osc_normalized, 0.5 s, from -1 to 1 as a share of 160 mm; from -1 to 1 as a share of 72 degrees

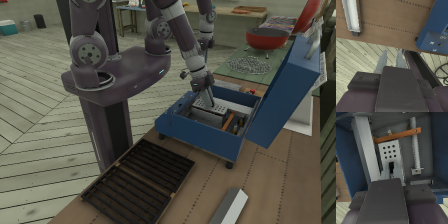R 362 110 163, 40 8 -91, 0 -100 -9, 13. L 201 397 218, 0 0 -100, 0 -100 0, 28. Base. Camera 590 -578 594, -44 70 -56, 85 53 0

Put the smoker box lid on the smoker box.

[-0.013, 0.000, -0.032, 0.007, 0.000, 0.001, 1.00, 0.000, 0.000, 0.000, 0.000, 0.000, 0.000, 0.41, 0.000, 0.000, 0.000]
